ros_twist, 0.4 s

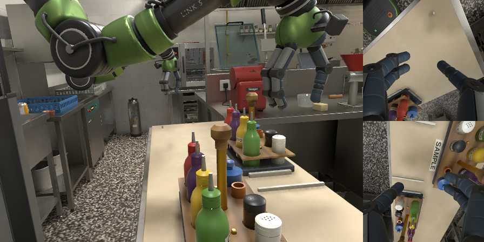R 669 -377 1163, 0 0 -100, -97 -25 0, 70, tips 0 -43 145, 12 43 146, -12 43 146. L 491 346 1107, 0 0 -100, 68 74 0, 47, tips 0 33 146, 12 -31 147, -12 -31 146. Base. Camera 415 -814 1238, 9 97 -23, 99 -11 -5

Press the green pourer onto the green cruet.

finished: true
